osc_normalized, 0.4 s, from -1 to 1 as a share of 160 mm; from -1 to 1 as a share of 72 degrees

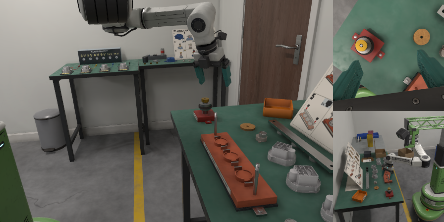R 655 243 176, 28 22 -94, 73 -68 6, 94. Base. Camera 408 -632 411, 7 93 -36, 99 -9 -4

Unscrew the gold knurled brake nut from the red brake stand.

[-0.211, 0.391, -0.048, 0.041, 0.010, 0.013, -1.00, 0.000, 0.000, 0.000]
